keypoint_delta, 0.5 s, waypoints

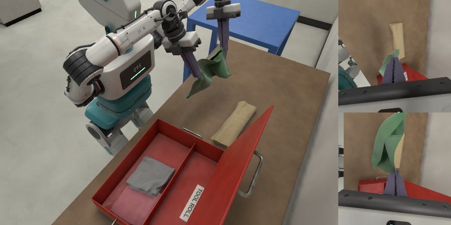R 107 567 677, 46 88 -8, 72 -43 -54, 2. L 237 567 846, 15 91 -39, 75 -36 -56, 3. Base. Camera 904, 0 76 65, 100 -1 0

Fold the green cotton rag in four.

R511461511498500476503493473 L530550507434484464439477459 B500500500
